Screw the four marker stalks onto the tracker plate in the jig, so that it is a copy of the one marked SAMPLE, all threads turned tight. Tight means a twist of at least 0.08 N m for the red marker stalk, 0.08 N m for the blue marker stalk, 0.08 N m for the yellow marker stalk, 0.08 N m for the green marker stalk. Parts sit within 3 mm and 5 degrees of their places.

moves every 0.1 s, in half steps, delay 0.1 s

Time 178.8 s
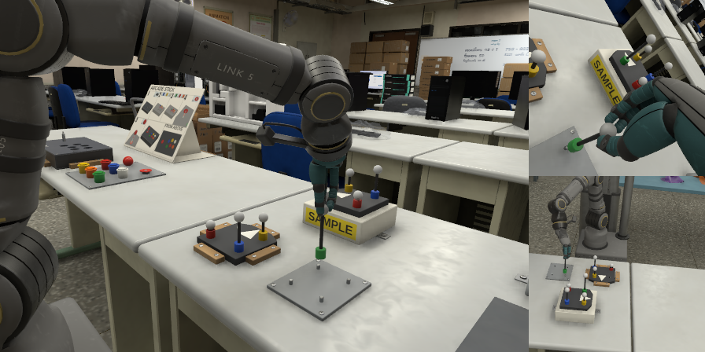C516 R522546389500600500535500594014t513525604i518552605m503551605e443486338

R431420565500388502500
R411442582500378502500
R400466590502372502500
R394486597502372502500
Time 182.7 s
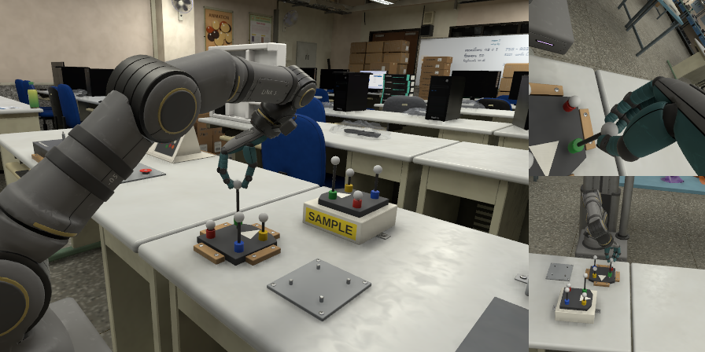C516 R485549423500600500400500505013t513525604i518552605m503551605e465504362

R500506498
R500506498
R500506500
hold
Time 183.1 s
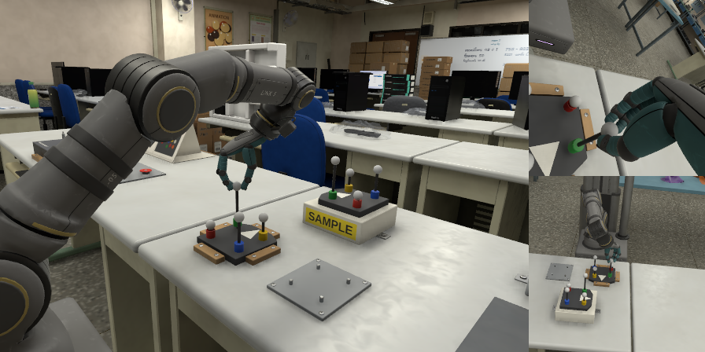C516 R485550423500600500400500505013t513525604i518552605m503551605e465504362

hold
hold
R502500500
R504500502
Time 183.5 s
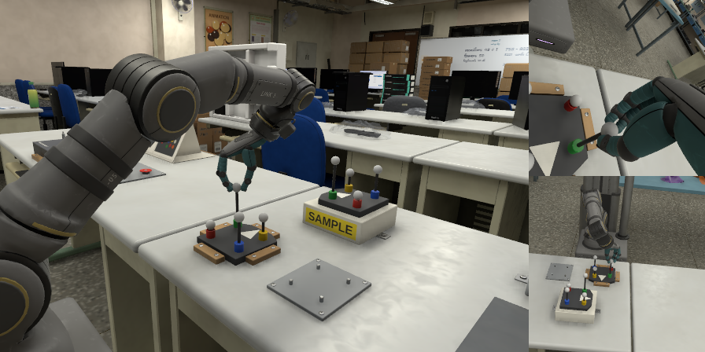C516 R485550423500600500400500505013t513525604i518552605m503551605e465504362

R504502502
R504504502
hold
R502502500
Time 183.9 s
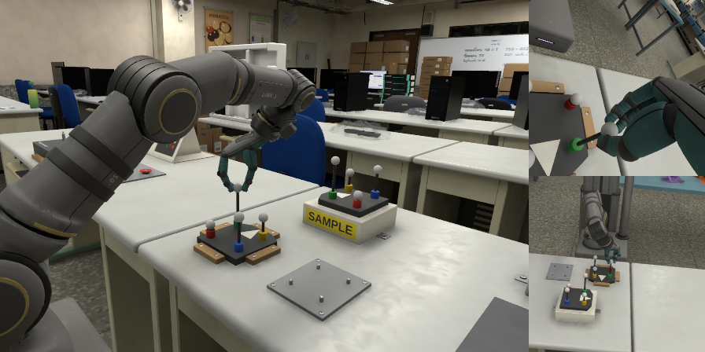C516 R485551423500600500400500505013t513525604i518552605m503551605e465504363

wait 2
Rt502507498i500494498m500498499
R502500500500508500500t502510498i499493498m500497499
R500500500500546500500t502508498
R500500500500590500500t501508498
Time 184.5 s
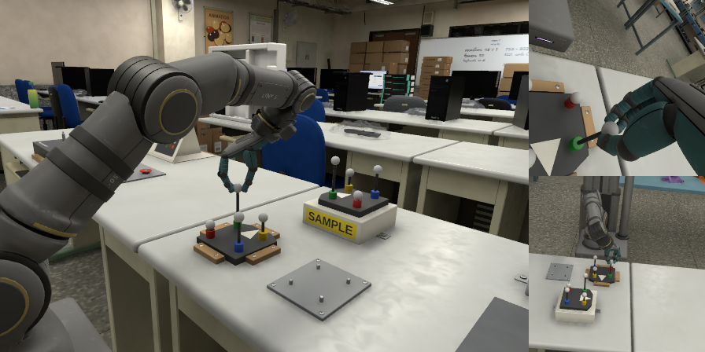C516 R486551423500600500400500508012t513527604i518551605m503550605e465504362

R500500500500624500500
R500500500500640500500i500493498
R500500500500644500500t501510497
R502500500500646500500t501512497i500492497m501497499
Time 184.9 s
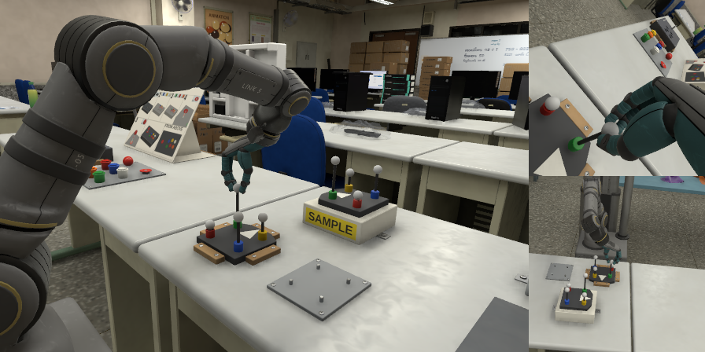C516 R485551424500600499428500569011t513526604i517551605m503550605e457494352

R502500500502646500500
R502500500502644500500t502513497i499491497
R504500500502634498500
R502500500500622498500t503512496m500496498
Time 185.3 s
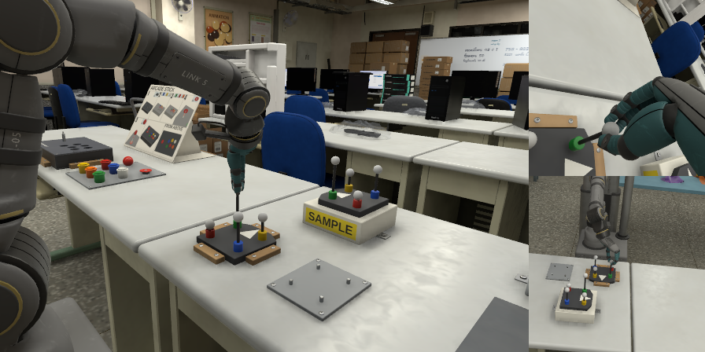C516 R485551424499600499503501600011t512527604i517550605m504550605e438486343

R502500502500612498500
R502500504502606500500
R502500504502604498500
R502502502500608498500
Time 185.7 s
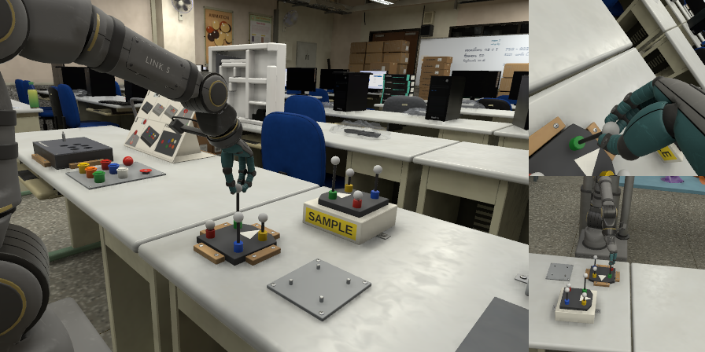C516 R485551424499600499563502578011t512527604i517551605m504550605e429485339

R504500502500618498500
R506500502500628496500
R506500502500638496500
R506500502500642496500e592536588
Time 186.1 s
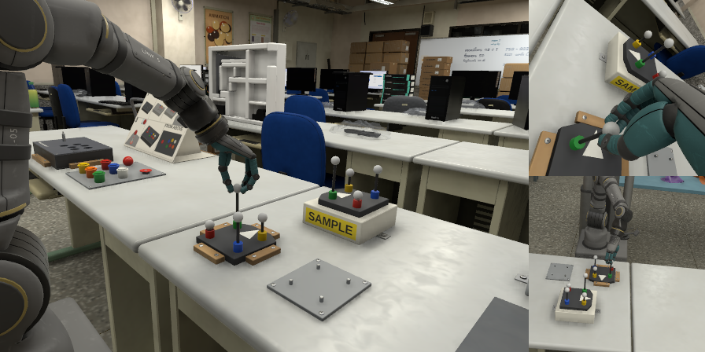C516 R485551424498600500598502521011t512527604i517550605m504550605e433485343

R506500502498646496500
R506500500498646498500
R504500498496648498500
R502502496496630500500t502508498i500495498m500498499
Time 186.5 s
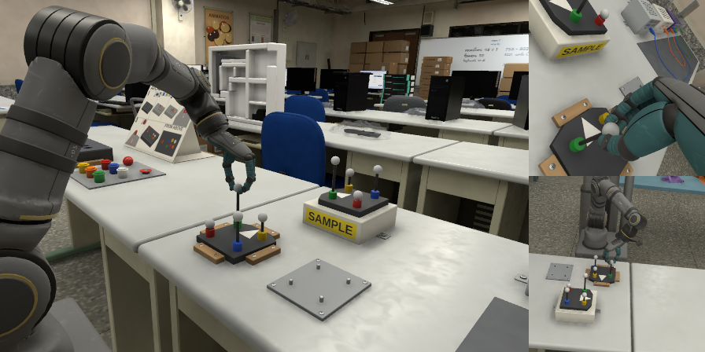C516 R486551424499600502582502443011t512527604i517550605m504550605e447492358

R502502498496586500500t500501500i500499500m500499500
R502502498496544500500t500499500i500501500m500501500
R502500498t501498500i500502500m500502500
Rt501498500i500503500m500502500
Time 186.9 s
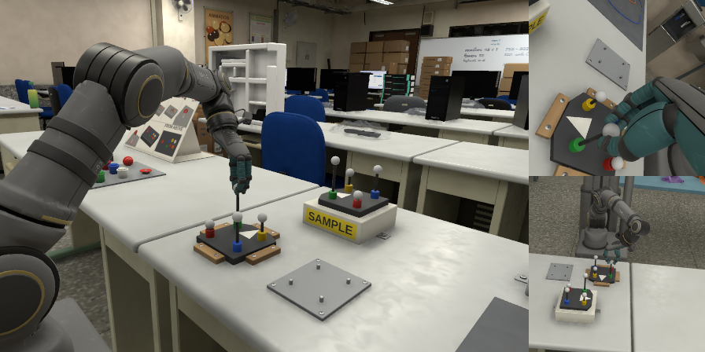C516 R486551424500600501546500411014t511525604i517551605m503551605e452501369

Rt501498500i500503500m500503500
Rt500495500i500506500m500506500
Rt500496500m500506500
Rt501497500i500505500
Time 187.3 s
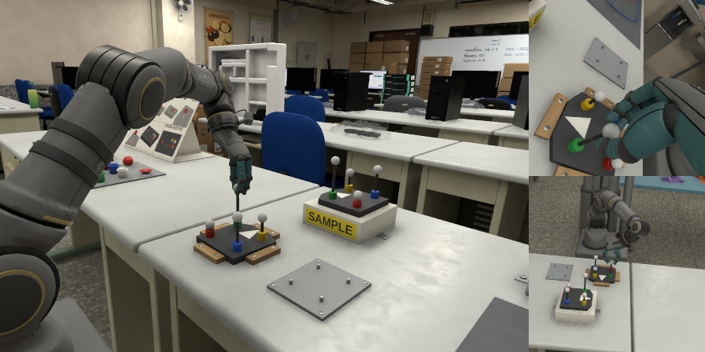C516 R486551424500600500545500411021t512521604i517555605m503555605e453501370

Rt501499500
R502500500500482500500
R502500500500440500500
R500498500502396500500
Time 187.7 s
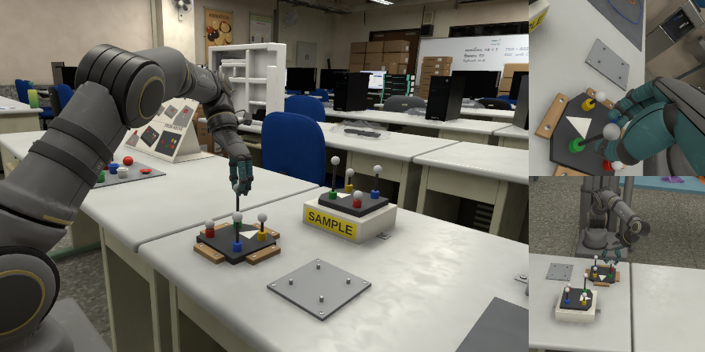C516 R486552424500600500550500413026t513520604i517559605m503559605e453501370

R498498500502368500500
R498498498500358500500
R498498498500356498500
R498498498500356498500
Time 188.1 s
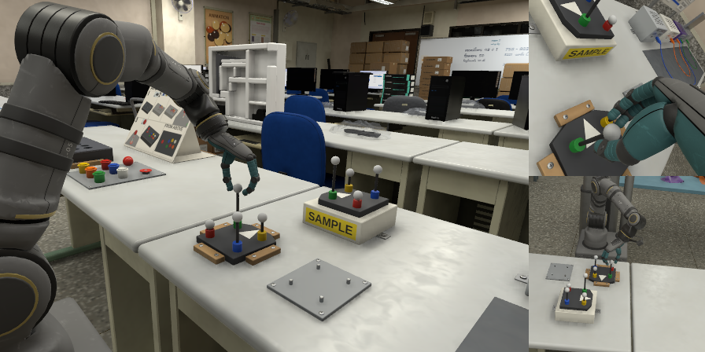C516 R486552424499600500595501469027t513520604i517559605m503559605e445491357

R498500498500360500500
R498500498500366500500
R500496500502378500500
R504494500504388500500
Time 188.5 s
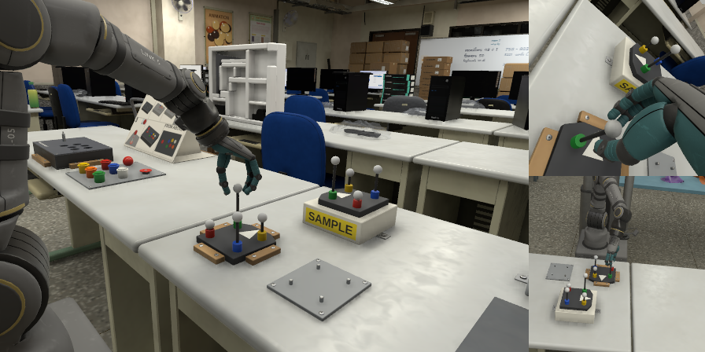C516 R485552424498600498588502547027t513520604i517559605m503559605e432485342

R506494500506394500500
R506494500506396500500
R504494502504394500500
R504496502504384500500
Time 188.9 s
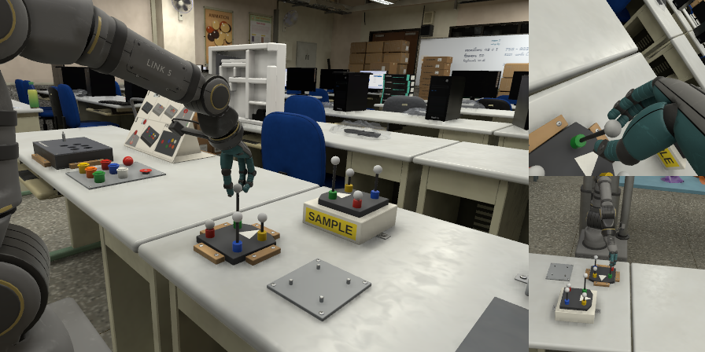C516 R485552423500600498545502589027t513520604i517559605m503559605e430485339

R502498502504372502500
R502498502504360502500
R502496502504356502500e614536545
R502498500502354502500
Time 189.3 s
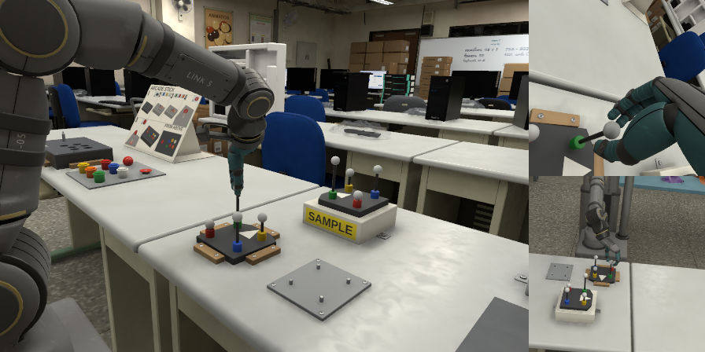C516 R485552424501600499474501597027t513520604i517559605m503559605e440486343

R504498498502354504500
R504498496500354504500
R504500496500354502500
R504502496498384502500
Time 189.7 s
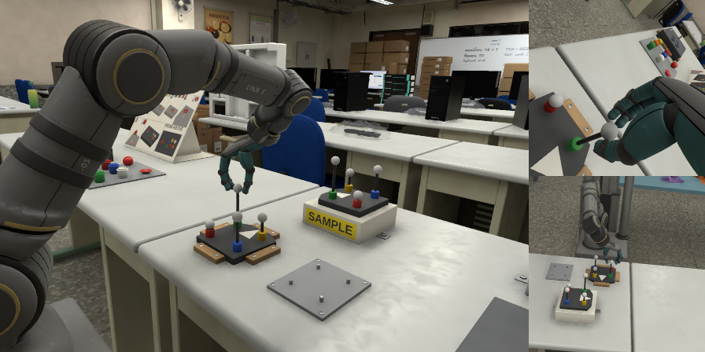C516 R485551424500600500411500545027t513520604i517559605m503559605e459495352

R504502498498428502500
hold
hold
hold
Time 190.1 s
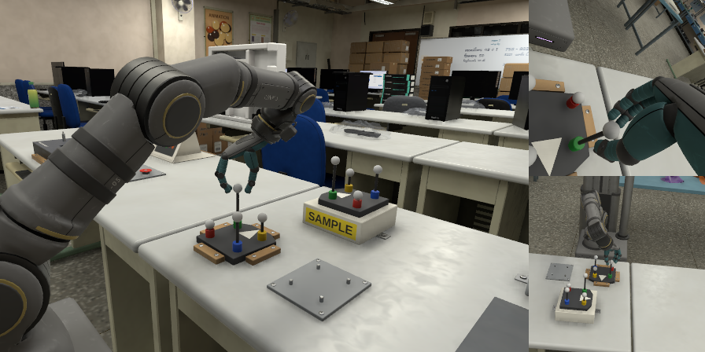C516 R486552423499600500400499506027t513520604i517559605m503559605e466505362

hold
R500494500t500502500i501498500m500498500
R500492502500500498500t500503500i500499500m500499500
R500492502t501508499i500496500m500498500
Rt500504500m500496500
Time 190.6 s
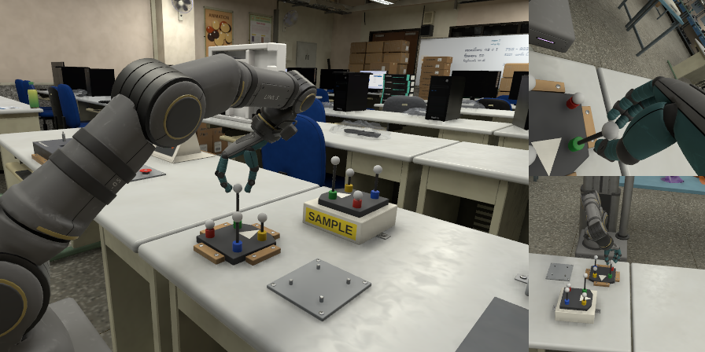C516 R486551423500600500400500505024t513521604i518558605m503558605e467505362

Rt500504500i500496500
Ri500496500m500496500
Rt500503500i500496500m500496500
Rt500498500i500498500m500496500
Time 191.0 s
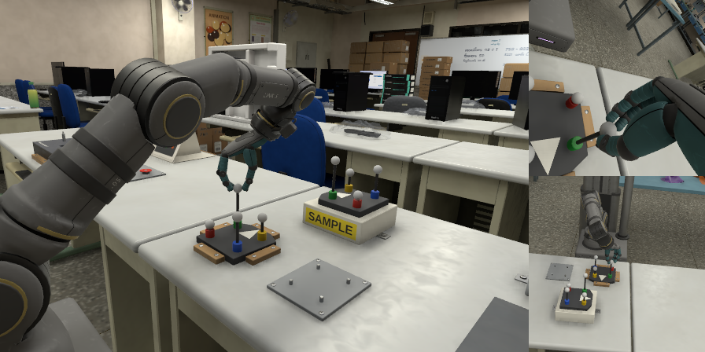C516 R486550424500600500400500505015t513525604i517554605m504553605e466505362

Ri500501500m500496500
Rt500501500i500499500m500499500
Rt500507499i500496499
Rt500511497i500493498m500498499
Rt500509498
R500498500500506500500t501509497m500497498
R500498500500542500500
R500498500500582500500
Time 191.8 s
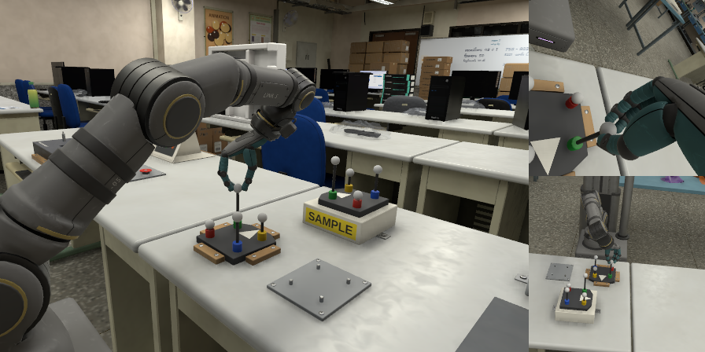C516 R486550424500600500400500506013t513527604i518553605m503551605e466505362

R500498500502614500500i499494498m500498499
R500498500502628500500
R502500498502632502500
R502500498502632502500t501510497i500493498
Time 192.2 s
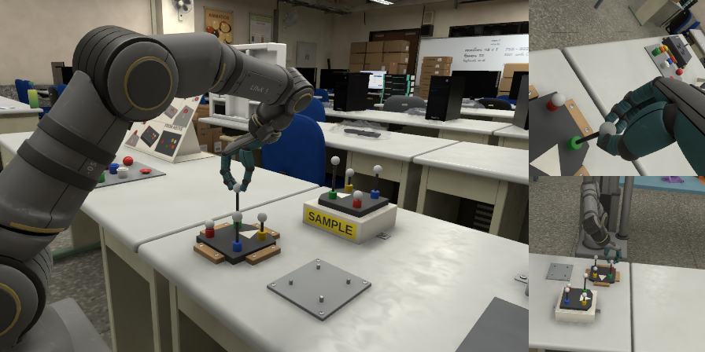C516 R485550424501600500418501557012t513526604i518552605m503550604e459495352

R502500498502632500500t502512497
R502498500500632500500t502513496i500492497m500497499
R502500500500632500500
R502500500502630500500
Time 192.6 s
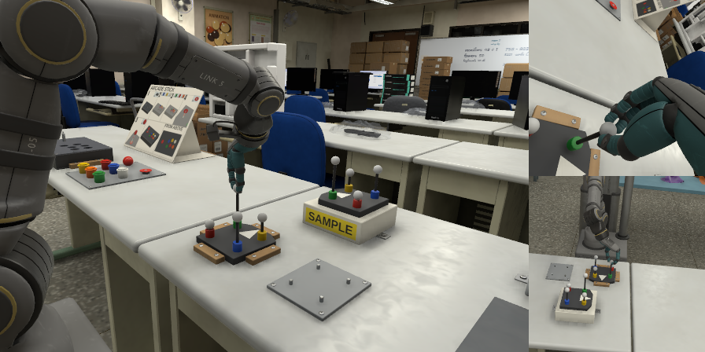C516 R485551424500600499480501598012t512527604i518552605m503550604e441487343

R502498500502624498500
R500498502502614498500
R500498504502608498500
R500500504502608498500
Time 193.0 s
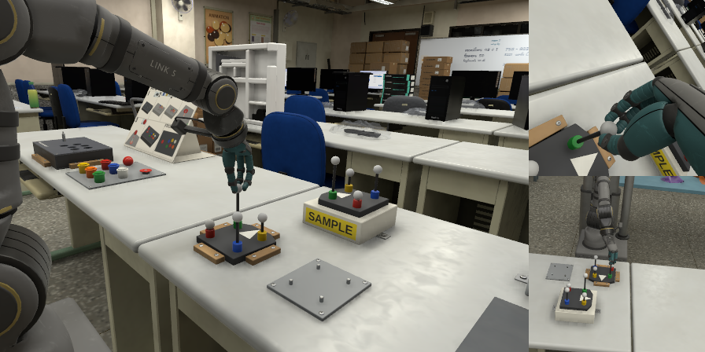C516 R485551423499600499550501587011t512528604i518552605m503550604e429485339

R502500502500610498500
R504498502500618498500
R506498502500626496500t504511497i499491498
R506496502500632496500
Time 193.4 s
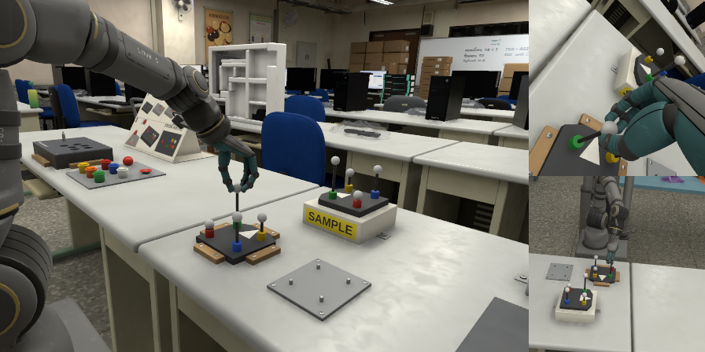C516 R485551424498600499591502541011t512528604i518552605m503550604e431485341

R506498502500634496500
R504498502500634496500
R504500500498634498500
R504500500496634498500
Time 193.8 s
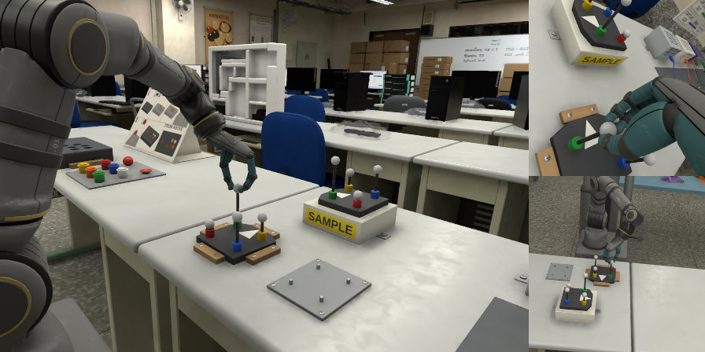C516 R485551424499600501595502468011t512527604i518552605m503550604e444490353

R502502498496624500500t503509498i499494498m501498500
R502502498496586500500t501502500i500498500m500499500
R500502498496546500500t500499500i500501500m500501500
Rt500499500i500502500
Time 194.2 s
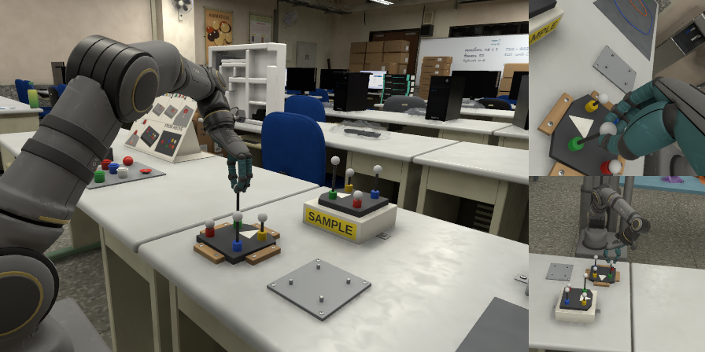C516 R485551424500600501552501415012t512526604i518552605m503551605e452500368

R502500500t501498500i500502500m500502500
Rt501498500i500503500m500503500
Rt501494500i500505500m500507500
Rt500496500m500507500
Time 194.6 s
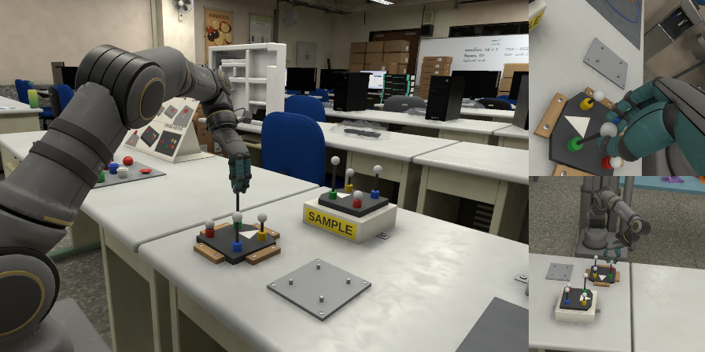C516 R486551424500600500546500411017t512524604i518555606m503553605e453501370

Rm500505500
Rt500499500
R500500498500490500500
R502500498500450500500m501500500
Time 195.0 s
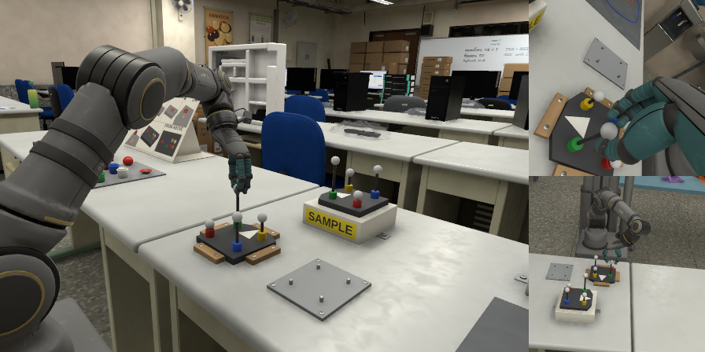C516 R486551424500600500546500411026t512520604i518559606m503559605e453501370

R502498500500406500500e475446433
R500496500500374500500
R500498498500360500500
R498498498500356500500
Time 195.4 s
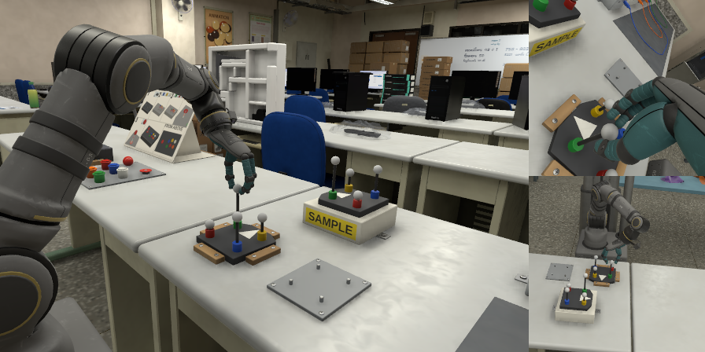C516 R486551424500600500578500437026t512520604i518559606m504559605e450495362

R498498498500356498500
R498500498500358500500
R500500498502364500500
R502498498502374500500
